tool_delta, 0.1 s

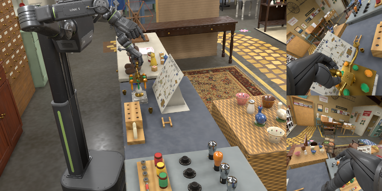R -56 338 1224, 28 87 39, 81 0 -58, 53, tips 12 -5 104, 12 84 105, 5 37 62, -8 34 55, -18 33 50. L -88 699 1814, 1 100 0, -91 0 41, 18, tips 12 -23 104, 20 -54 105, 5 -55 105, -9 -36 47, -18 -35 43. Base. Camera 961, -3 46 89, 100 7 0

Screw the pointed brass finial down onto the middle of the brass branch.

R500500500500500500501t500500500i499499500m500500499l500500499 L509500508500501501485t503478492i498511496m501510496r500500500l500500500 B500500500
